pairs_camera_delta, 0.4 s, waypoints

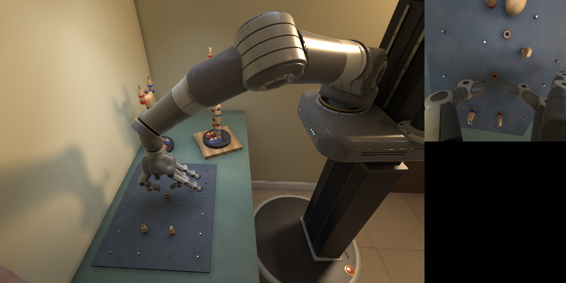R -173 173 797, 3 78 63, 99 -10 7, 33, tips 0 -29 158, 30 122 159, 0 27 160, -30 125 157. Base. Camera 692, -4 -77 -63

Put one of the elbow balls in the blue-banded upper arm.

position x=+1 y=+29 z=+22 rotation rx=+0.5 ry=+0.3 rz=-0.4 grip=-1 thumb thumb_x=+0 thumb_y=+1 thumb_z=+0 index index_x=+0 index_y=+3 index_z=-3 middle middle_x=+0 middle_y=+0 middle_z=+0 ring ring_x=+0 ring_y=+1 ring_z=+0 | base forward=+0 left=+0 turn_left=+0.0
